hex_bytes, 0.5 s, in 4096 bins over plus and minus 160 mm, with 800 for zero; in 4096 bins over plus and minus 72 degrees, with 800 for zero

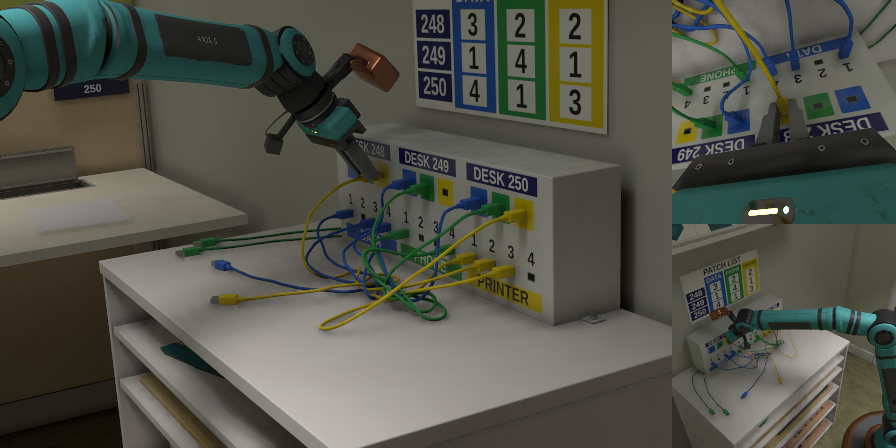R 29 290 1536, 52 81 28, -47 0 88, 13. Camera 436, -1 24 97, 100 6 0

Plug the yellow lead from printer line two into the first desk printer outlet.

79E7FE85B8037DF7FFFED
